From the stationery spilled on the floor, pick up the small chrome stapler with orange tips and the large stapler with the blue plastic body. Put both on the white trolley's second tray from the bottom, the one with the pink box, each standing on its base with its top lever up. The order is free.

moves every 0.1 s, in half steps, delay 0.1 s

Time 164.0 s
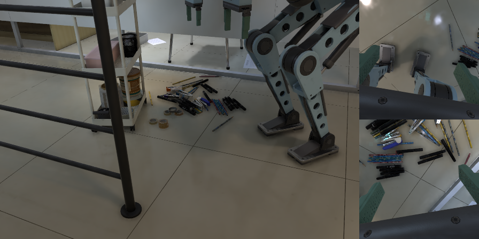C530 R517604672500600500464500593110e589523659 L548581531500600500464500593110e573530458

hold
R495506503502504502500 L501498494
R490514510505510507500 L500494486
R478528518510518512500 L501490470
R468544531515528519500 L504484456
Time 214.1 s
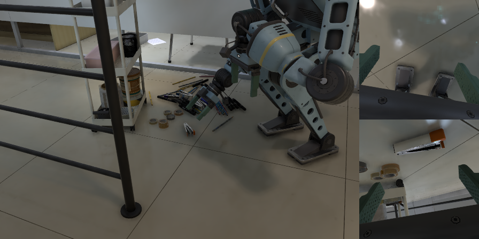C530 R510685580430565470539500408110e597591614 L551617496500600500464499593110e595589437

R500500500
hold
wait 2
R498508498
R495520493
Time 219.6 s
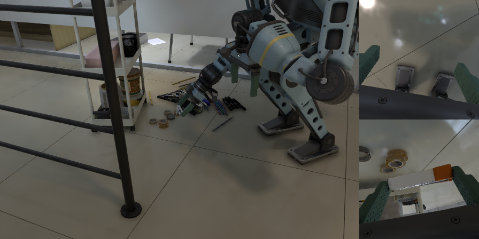C530 R496679579433573490514499401091e590594613 L551617496500600500464499593110e595589437

R477482516500526490500e479504506
R479480517498530487500e474506510
R479480517496532487500e467506512
R477478516496534487500e461506513
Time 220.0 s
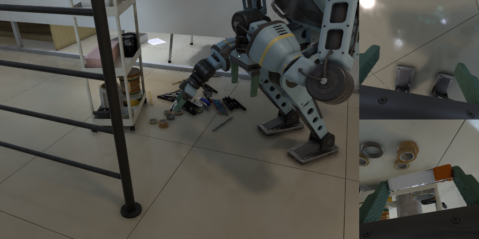C530 R491675583439579503492497400091e585595615 L552617495500600500464500593110e595589437

R478476518495538485500e455504514
R478472520493542482500e450504518
R478470522491546482500e444504518
R476466520487552481500e436502517
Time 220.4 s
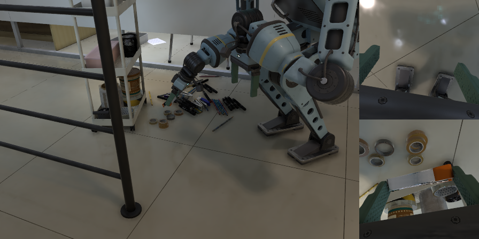C530 R486669587451586515462495408091e576596618 L552617495500600500464500593110e595589437

R476460520482560478500e430498518
R476454522476572477500e428494518
R478450522469580480500e436492515
R478446518466582484500e450490516
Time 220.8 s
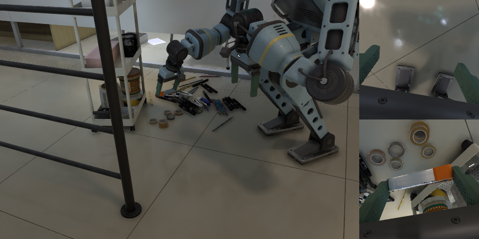C530 R481660592475595519421491439091e561596622 L551617496500600500464499593110e595589437

R481448515465582490500e467490514
R484450511464578496500e485492516
R484450509465576502500e500494514
R484450509466574506500e512498512
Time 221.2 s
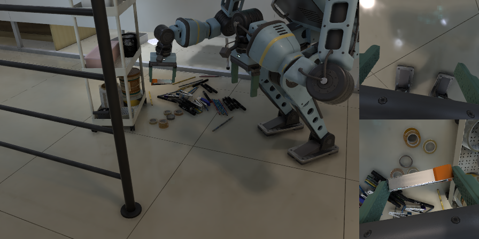C530 R476647596488599500401488506091e554593626 L551617495500600500464500593110e595589437

R484452507468570510500e523500508
R486452508471568513500e532500506
R488452508475566516500e536500500
R490452510478562518500e539502497
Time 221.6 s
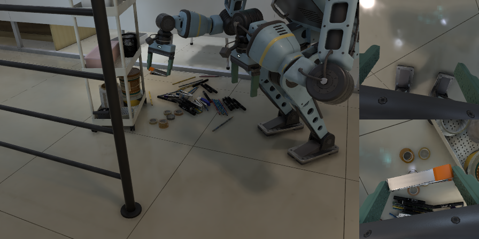C530 R474637597477597488416486552091e558593627 L551617496500600500464499593110e595589437

R492454511482558519500e540504493
R494456509486554520500e536504492
R496458509489550518500e534502492
R496460509491544519500e530502491
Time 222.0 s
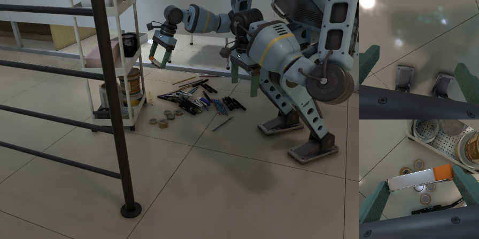C530 R472626599456589491452485587091e569594626 L552617495500600500464500593110e595589437

R498464510493540517500e526502490
R500466510495538515500e522500492
R503468509498534514500e518500493
R505470507500530514500e513500494
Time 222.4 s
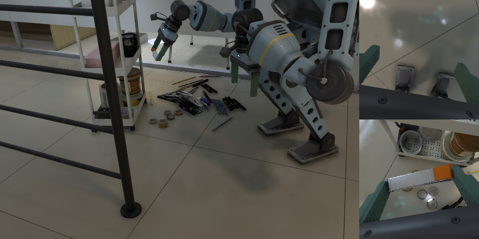C530 R472619601445584500478485596091e573594624 L551617496500600500464499593110e595589437

R505472507500526512500e511502496
R505476507500524510500e507500497
R505480505499520508500e502500498
R506482503499516506500e502500498
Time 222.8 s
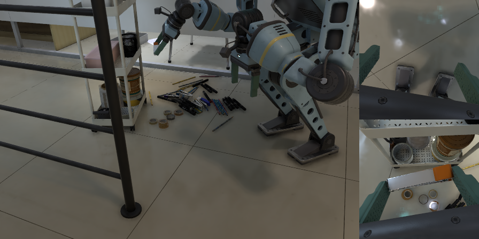C530 R473613603439578511499485599091e575594623 L552617495500600500464500593110e595589437

R503486505501514506500e500500500
R504488503501512504500
R502492502500508502500e500500500
Re499498504
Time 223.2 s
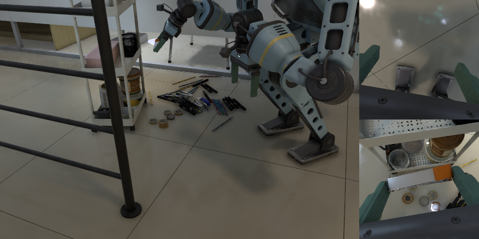C530 R474610604437576517509485598091e575594623 L551617496500600500464499593110e595589438

hold
R500500500
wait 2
R490500500
R475502502
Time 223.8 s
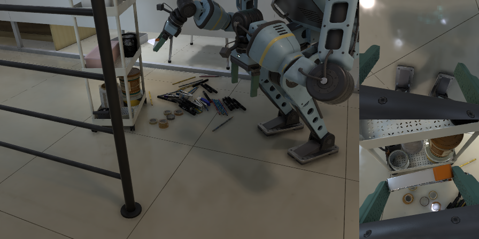C530 R474610604437576517510485598091e575594623 L552617496500600500464500593110e595589437

R455506504
R436508507
R419510508
R407512508
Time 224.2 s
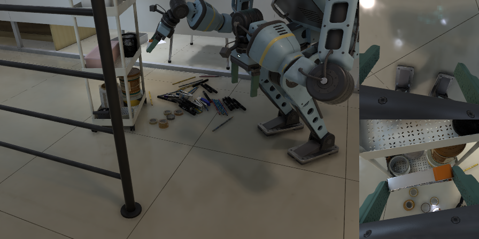C530 R464611605438576517510485598091e566595622 L552617495500600500464500593110e595589437

R403516509502500500500
R403520509
R409528508
R417536508
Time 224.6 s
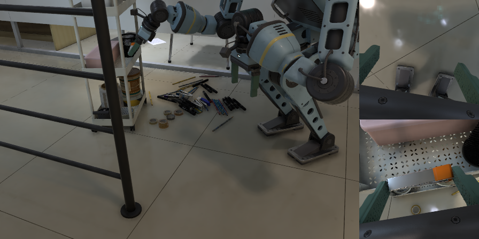C530 R441615607438576519510484598091e544594619 L552617495500600500464500593110e595589437

R432542506
R449544503
R469538503
R486530501
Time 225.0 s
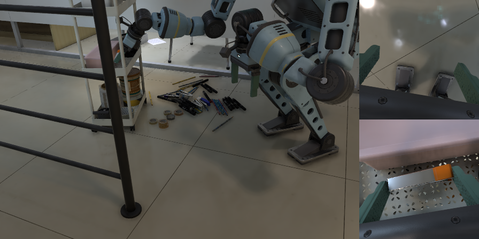C530 R428623608438576518510484598091e536593616 L552617495500600500464500593110e595589437

R494520499
R498510498
hold
hold
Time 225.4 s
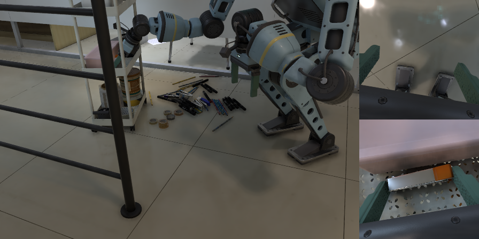C530 R425628608437576518510484598091e535592615 L551617495500600500464500593110e595589437

hold
hold
R500504500
R500506500
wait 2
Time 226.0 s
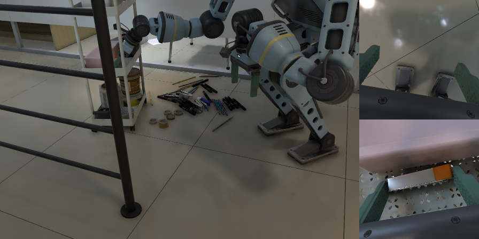C530 R426629608437576518510484598091e535592615 L552617495500600500464500593110e595589437

hold
R500500500500500500519
hold
hold
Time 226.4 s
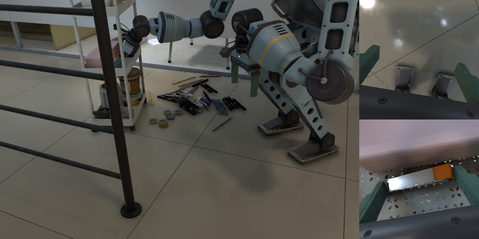C530 R426629608437576518510484598110e535593615 L552617495500600500464500593110e595589437

hold
R504494499
R511486498
R521472496
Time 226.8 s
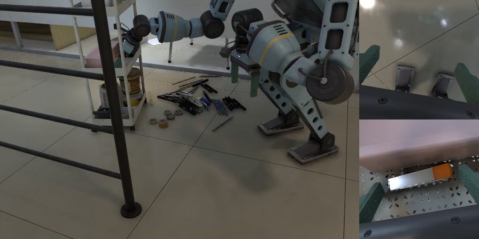C530 R426628608437576518510484598110e536593615 L551617495500600500464500593110e595589437

R532456491
R547446488
R564444485
R578450485
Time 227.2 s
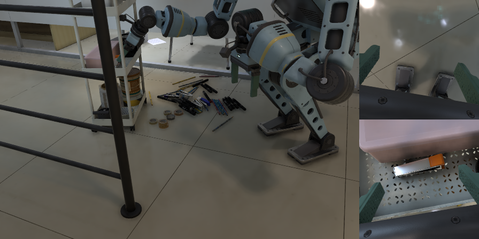C530 R435618606437576518510484598110e541594617 L552617495500600500464500593110e595589437

R588462487
R589480490503498496500
R585502491503492492500e564500526
R576528493506484487500
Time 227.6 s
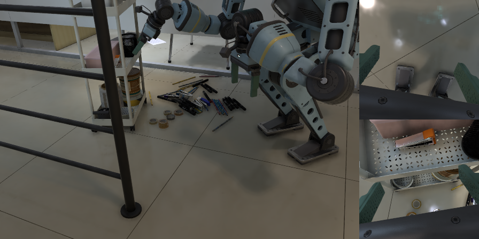C530 R454611603438577518508483598110e554596619 L551617495500600500464499593110e595589437

R563552499513476482500
R548574504516466477500
R537592507517460471500
R531602508518456467500
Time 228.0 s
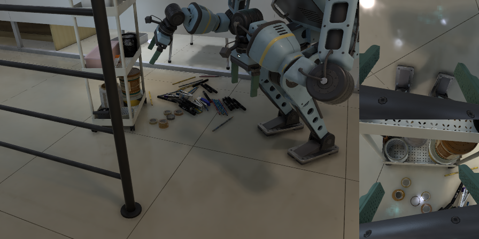C530 R467624603447584514484474595110e564593628 L552617495500600500464499593110e595589437

R529604507518452467500
R529604509514450468500
R529604509512448470500
R529602507509448471500
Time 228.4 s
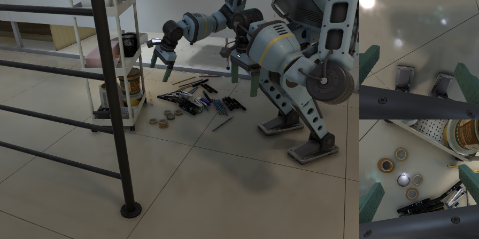C530 R473647605465593509444472578110e561589637 L552617495500600500464500593110e595589437

R529602507505448470500
R529602507503448470500
R529600509501446472500
R527592507500450476500
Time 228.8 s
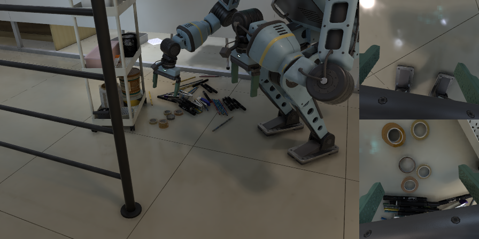C530 R480670607484599503413485547110e552586639 L552617495500600500464500593110e595589437

R523578508500456480500
R520560504497466483500
R514540502498478489500
R508524501499486494500
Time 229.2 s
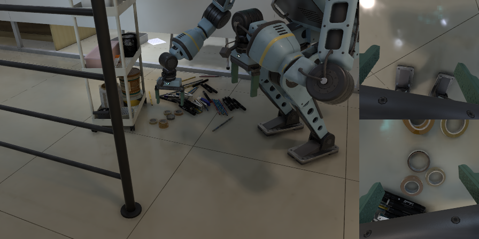C530 R484686608498600500402498520110e544587635 L551617496500600500464500593110e595589437

hold
hold
hold
hold
R500508500500500500494
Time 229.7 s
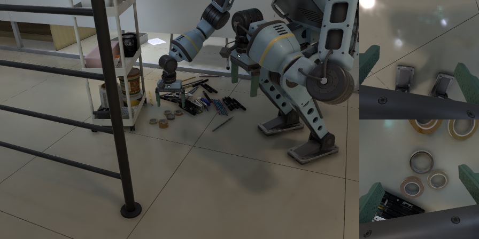C530 R485688608500600500401500515110e542588633 L552617495500600500464500593110e595589437

R498518500
R496530499500502500494
R494540499
R496544497502500500494
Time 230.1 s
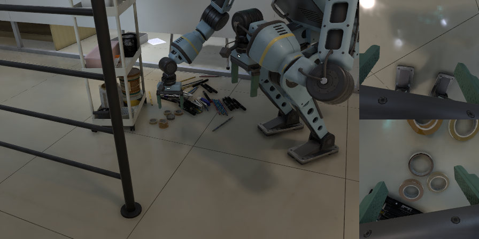C530 R484692609500600500401500516098e541589630 L552617495500600500464500593110e595589437

R496542499
R496534499500500502494
R498526500
R500516500500500500494
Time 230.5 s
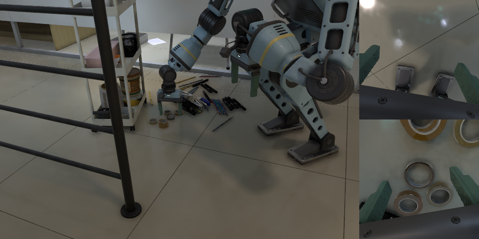C530 R484701608500600500401500516086e536591621 L552617496500600500464500593110e595589437

R500508500
R500504500500500500494
R500502500
R500500500500500500494
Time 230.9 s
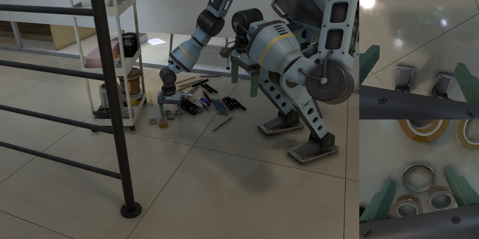C530 R484704608500600500401500516074e535591618 L552617495500600500464500593110e595589437

hold
R500500500500500500494
hold
R500500500500500500497
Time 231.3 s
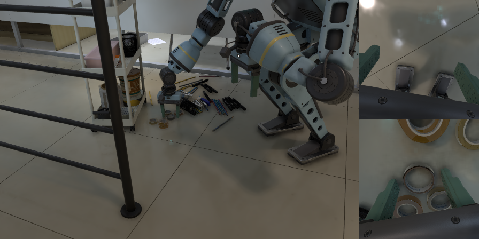C530 R484704608500600500401500516062e534591618 L552617495500600500464500593110e595589437

hold
R500500500500500500497
hold
R500500500500500500497
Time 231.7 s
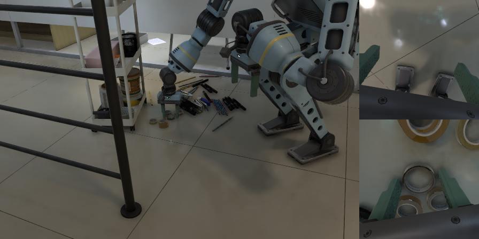C530 R484704608500600500401500516056e534591618 L552617495500600500464500593110e595589437

hold
R500500500500500500497
hold
R500500500500500500497
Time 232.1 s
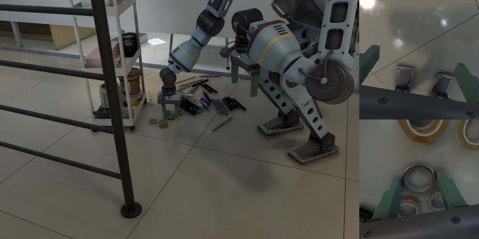C530 R484704608500600500401500516050e534591618 L552617495500600500464500593110e595589437

hold
R500500500500500500497
hold
R500500500500500500497
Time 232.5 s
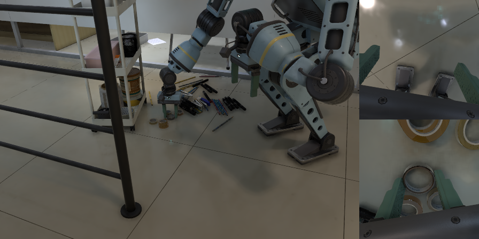C530 R484704608500600500401500516044e534591618 L552617495500600500464500593110e595589437

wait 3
R500490500
R500480502
R503472509500496500500
R505468517500492500500
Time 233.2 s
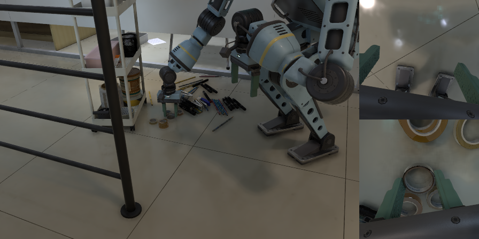C530 R484701608500600500401500516044e536591621 L552617496500600500464500593110e595589437

R509474530500484500500
R509486540500478500500
R509500540500478500500
R509508532500482500500
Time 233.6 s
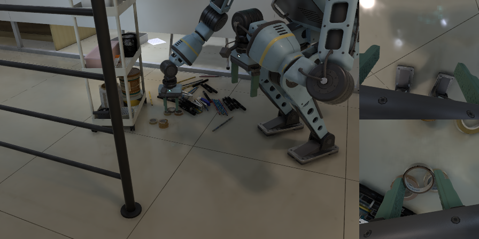C530 R485696614500600500400500504044e540588630 L552617495500600500464499593110e595589437

R507514519500488500500
R503516509
R500514500
R500508500
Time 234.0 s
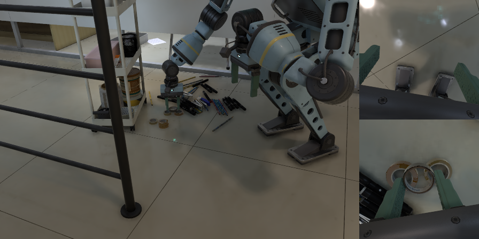C530 R487699619500600500400500495044e539588630 L552617495500600500464500593110e595589437

R500504500
hold
hold
hold
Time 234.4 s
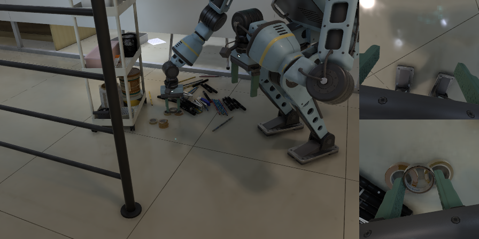C530 R487700619500600500400500495044e538588629 L552617495500600500464500593110e595589437

hold
hold
R498500498
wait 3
R500498500500500500540
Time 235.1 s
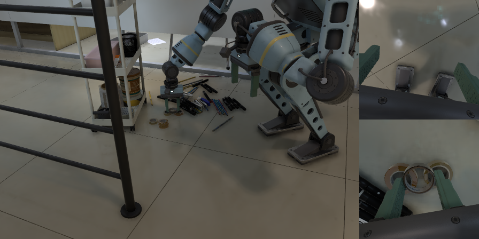C530 R486700619500600500400500495044e538588629 L552617495500600500464500593110e595589437

R500498500500500500540
R500500502500500500540
R500500500500500500540
R500500500500500500535
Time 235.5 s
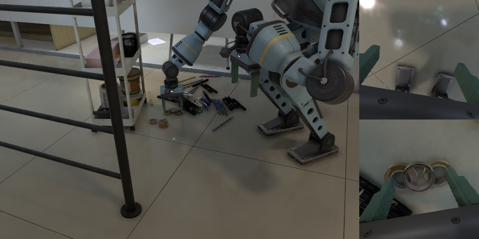C530 R486700619500600500400500495082e538588629 L552617495500600500464500593110e595589437

hold
hold
hold
R500494500
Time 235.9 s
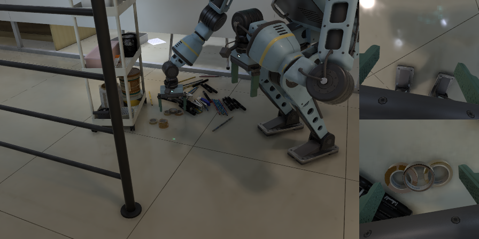C530 R486700619500600500400500495110e538588629 L552617495500600500464500593110e595589437

R500488500
R502476500500498500500
R506462503500494502500
R511452508499486504500
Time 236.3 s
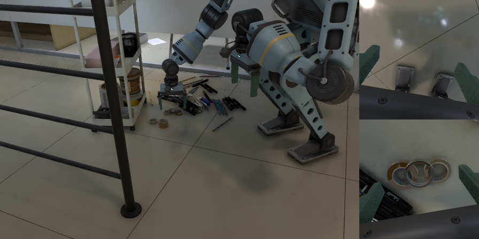C530 R487694619499600500400499493110e541586635 L551617496500600500464500593110e595589437

R520452514497474506500
R527458517496460511500
R535468520496450513500
R543476522495444515500
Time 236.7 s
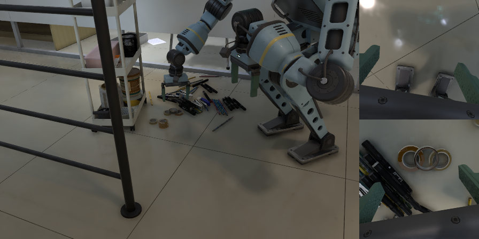C530 R492686622493600498405493470110e547580646 L552617495500600500464499593110e595589437

R544482524497442518500
R544484526499442518500
R544486526498442520500
R544488526500442520500
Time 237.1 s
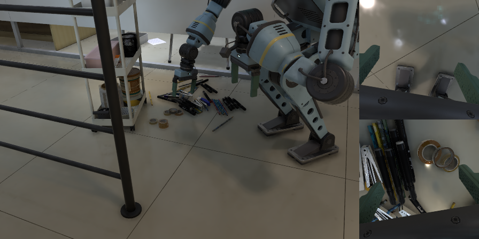C530 R501682628482598491429481433110e552569658 L552617495500600500464500593110e595589437

R544490526504442521500
R544492526506442523500
R546496525506444525500
R544498526508444526500
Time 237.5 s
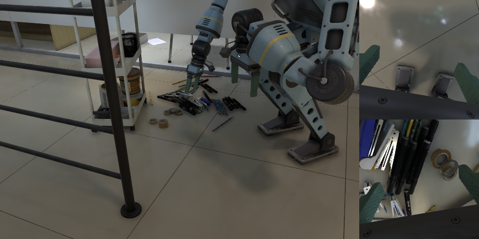C530 R512680633472594483469474408110e557561665 L552617495500600500464500593110e595589437

R544498526512444526500
R544500526514446527500
R546502527513448529500
R542504526512452526500
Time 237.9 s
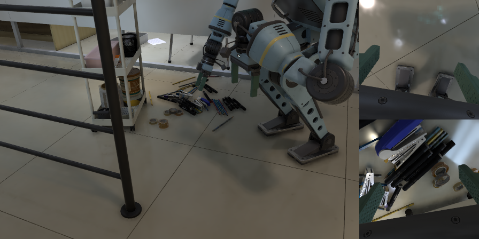C530 R521679639462589476515481403110e569560666 L552617495500600500464499593110e595589437

R537504523512458523500
R527502517511468520500
R519502509506480513500
R511502506503488507500
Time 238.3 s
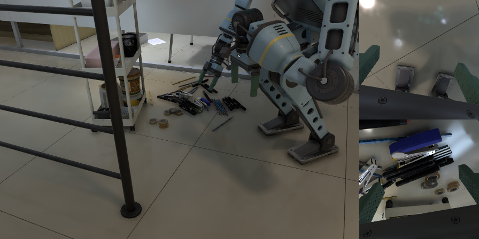C530 R529680643455584471545493411110e583562662 L552617495500600500464499593110e595589437

hold
hold
hold
R496512497e495510495
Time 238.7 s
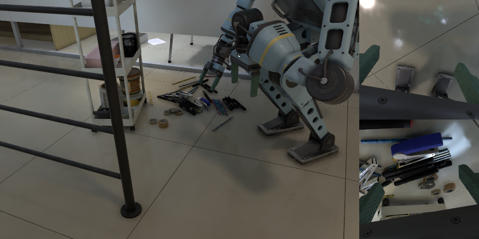C530 R530680644454584470548495412110e585563661 L552617495500600500464500593110e595589437

R495524495500502502500e490524486
R491542492
R489558492500502502500
R488564490499502504500
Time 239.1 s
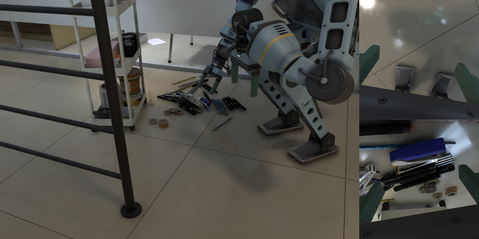C530 R528687643453583470547495412110e583568658 L551617496500600500464499593110e595589437

R490560490
R491548492
R493536495
R496522497
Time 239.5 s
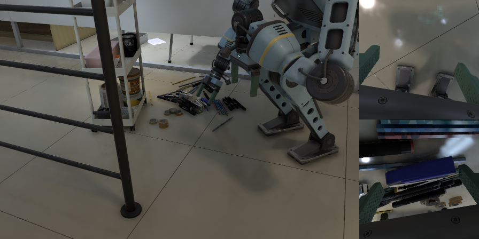C530 R526699641451582470547496412110e577580647 L551617496500600500464500593110e595589437

R498514498500500500500
hold
hold
hold
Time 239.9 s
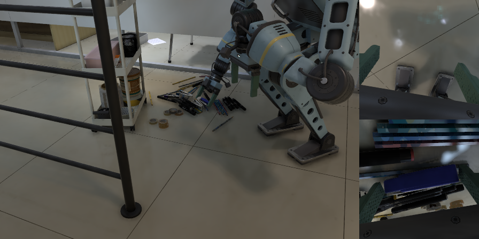C530 R525702640451582470547496412110e575584643 L552617495500600500464500593110e595589437

R500500500500500500494
hold
R498500500500500500494
hold
R500500500500500500494
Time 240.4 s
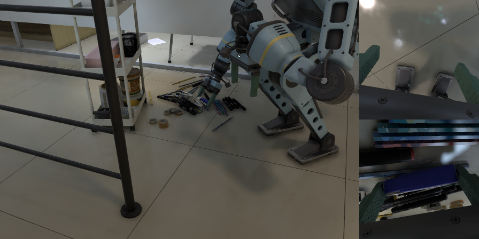C530 R525702640451582470547496412100e575584643 L552617495500600500464500593110e595589437

hold
hold
hold
R500500500500500500494
